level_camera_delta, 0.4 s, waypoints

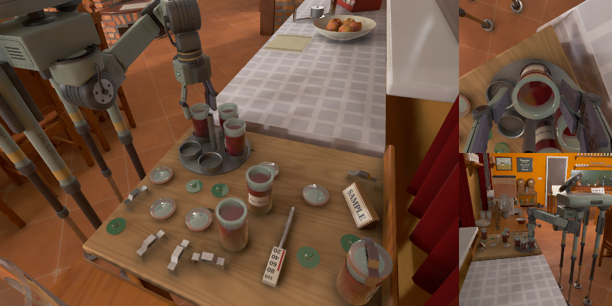R -116 395 658, 0 100 0, 80 0 61, 69. Base. Camera 504, -5 66 75, 100 7 0

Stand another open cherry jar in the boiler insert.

R510469481500500500509 B500500500
